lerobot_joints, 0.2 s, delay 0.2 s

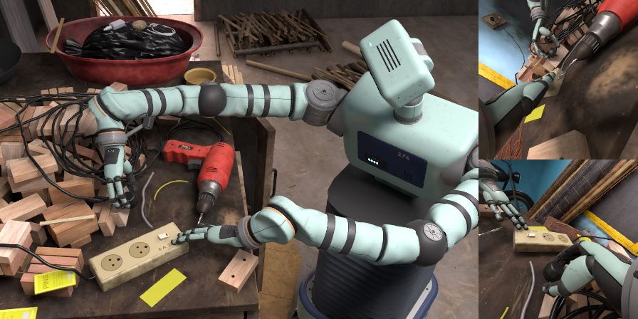R joints 98 69 -46 43 140 -98 6, 698 -376 61, -9 31 -95, 88 47 7, 42, tips 12 12 105, 18 66 106, 3 66 106. L joints 109 20 -58 55 102 -63 11, 669 -151 5, 10 -18 -98, -46 86 -21, 25, tips 47 -87 63, 23 -120 81, 4 -129 85. Torso joints 92. Camera 1201 320 861, -61 -47 -64, -63 78 2
{"right_j1.pos": 97.9, "right_j2.pos": 69.0, "right_j3.pos": -45.6, "right_j4.pos": 43.2, "right_j5.pos": 140.2, "right_j6.pos": -98.3, "right_j7.pos": 6.0, "right_grip.pos": 52, "right_thumb_x.pos": 12.3, "right_thumb_y.pos": 11.9, "right_thumb_z.pos": 104.8, "right_index_x.pos": 17.9, "right_index_y.pos": 66.3, "right_index_z.pos": 105.7, "right_middle_x.pos": 3.5, "right_middle_y.pos": 66.0, "right_middle_z.pos": 105.5, "left_j1.pos": 109.5, "left_j2.pos": 20.3, "left_j3.pos": -57.8, "left_j4.pos": 55.5, "left_j5.pos": 101.7, "left_j6.pos": -63.1, "left_j7.pos": 11.0, "left_grip.pos": 31, "left_thumb_x.pos": 46.7, "left_thumb_y.pos": -87.2, "left_thumb_z.pos": 62.6, "left_index_x.pos": 22.5, "left_index_y.pos": -120.5, "left_index_z.pos": 81.4, "left_middle_x.pos": 3.7, "left_middle_y.pos": -128.7, "left_middle_z.pos": 85.4, "t1.pos": 92.3}

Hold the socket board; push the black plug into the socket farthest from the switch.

{"right_j1.pos": 98.0, "right_j2.pos": 68.7, "right_j3.pos": -45.6, "right_j4.pos": 42.4, "right_j5.pos": 140.5, "right_j6.pos": -98.7, "right_j7.pos": 5.9, "right_grip.pos": 49, "right_thumb_x.pos": 12.4, "right_thumb_y.pos": 13.8, "right_thumb_z.pos": 104.7, "right_index_x.pos": 17.9, "right_index_y.pos": 65.3, "right_index_z.pos": 105.7, "right_middle_x.pos": 3.5, "right_middle_y.pos": 65.6, "right_middle_z.pos": 105.5, "left_j1.pos": 109.7, "left_j2.pos": 19.9, "left_j3.pos": -57.9, "left_j4.pos": 54.6, "left_j5.pos": 102.1, "left_j6.pos": -63.8, "left_j7.pos": 10.8, "left_grip.pos": 28, "left_thumb_x.pos": 46.9, "left_thumb_y.pos": -87.6, "left_thumb_z.pos": 61.9, "left_index_x.pos": 22.4, "left_index_y.pos": -119.6, "left_index_z.pos": 82.1, "left_middle_x.pos": 3.8, "left_middle_y.pos": -123.9, "left_middle_z.pos": 90.6, "t1.pos": 92.0}
